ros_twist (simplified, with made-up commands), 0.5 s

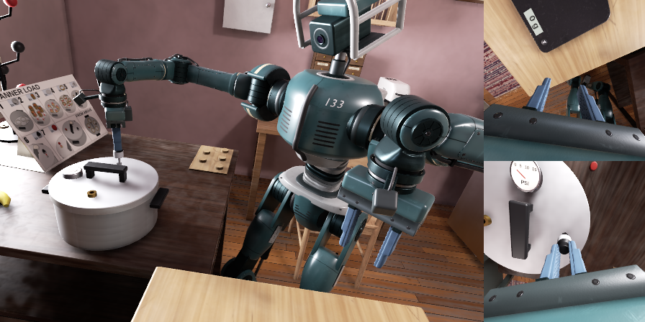R 468 -405 209, -1 0 -100, -38 -93 0, 17. L 396 298 286, 0 0 -100, 0 -100 0, 48. Base. Camera 807 380 588, -68 -59 -44, -69 71 12

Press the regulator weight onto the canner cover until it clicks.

right_twist: {linear: {x: 0.002, y: -0.003, z: -0.034}, angular: {x: 0.00, y: 0.00, z: 0.00}}
right_gripper: {position: 0.009}
left_twist: {linear: {x: 0.000, y: 0.000, z: 0.000}, angular: {x: 0.00, y: 0.00, z: 0.00}}
left_gripper: {position: 0.048}
cmd_vel: {linear: {x: 0.000, y: 0.000}, angular: {z: 0.000}}
